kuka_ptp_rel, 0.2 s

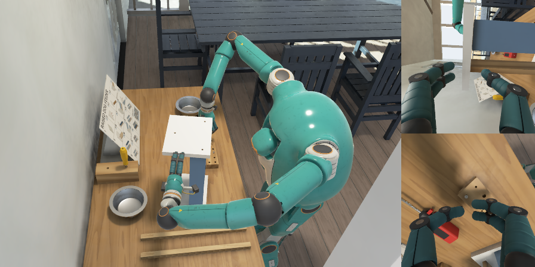R joints 95 86 -113 126 -99 54 101, 337 -325 78, 0 -1 -100, -75 66 0, 12, tips 0 -15 129, 12 14 131, -12 14 131. L joints 98 63 -107 70 25 83 67, 508 135 369, -22 -98 0, 0 0 -100, 49, tips 0 33 145, 12 -33 147, -12 -32 147. Torso joints 477. Base. Camera 566 958 1283, -11 -72 -68, -99 12 4

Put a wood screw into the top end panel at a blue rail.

R: PTP_REL {A1 -0.89, A2 -0.57, A3 -0.14, A4 -0.42, A5 -0.88, A6 -0.70, A7 0.44}
R: GRIP(11.7)
L: GRIP(48.7)
